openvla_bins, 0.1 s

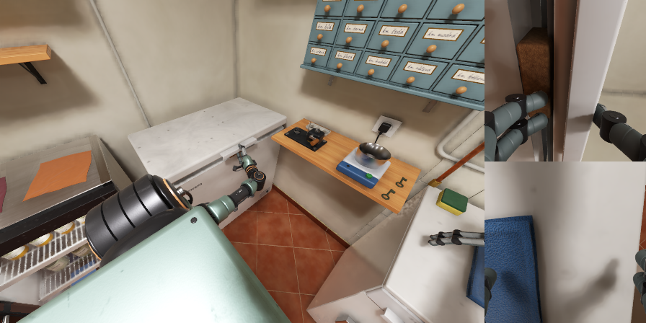R 613 266 431, 0 72 69, -65 -52 55, 126, tips 0 -75 146, 12 74 147, -12 74 147. L -11 -59 903, -35 -64 69, -2 -73 -68, 39, tips 0 31 147, 12 -24 147, -12 -24 147. Camera 1413, 0 -72 -69

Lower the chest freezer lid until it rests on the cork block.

128 128 128 128 128 128 255 128 128 128 128 128 128 128 128 128 128 126 127 128 128 128 50 128 127 128 128 128 128 128 128 128
